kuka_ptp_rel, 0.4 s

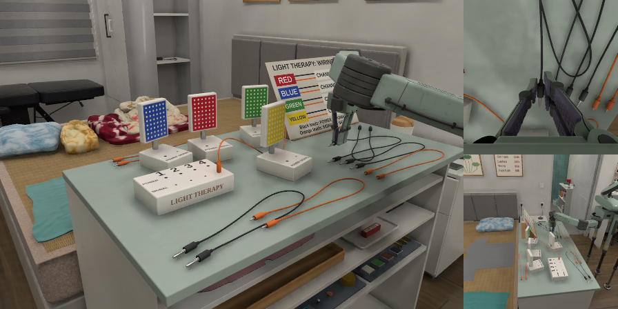R joints -44 107 89 99 74 88 28, 734 -61 897, 0 0 -100, -99 -13 0, 12. Torso joints 619. Base. Camera 51 897 1272, 74 -57 -36, -61 -80 1

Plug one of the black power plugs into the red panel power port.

PTP_REL {A1 -5.05, A2 0.95, A3 -9.51, A4 -6.92, A5 -7.66, A6 0.98, A7 1.94}
GRIP(0.0)
